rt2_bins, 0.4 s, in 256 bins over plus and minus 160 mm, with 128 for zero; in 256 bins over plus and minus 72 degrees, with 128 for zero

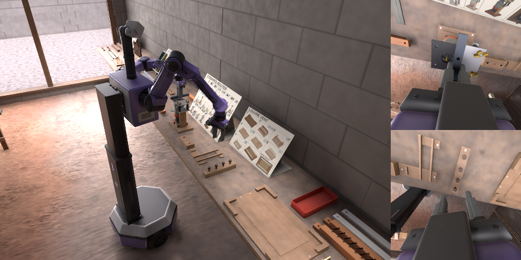R 333 -503 250, -1 1 -100, 30 -95 -1, 43. L 435 80 275, 0 0 -100, -12 -99 0, 15. Base. Camera -543 -1534 1131, 48 70 -52, 82 -57 -1

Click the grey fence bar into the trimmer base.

0 128 128 128 128 128 128 138 128 127 127 128 127 128 255 128 128 128
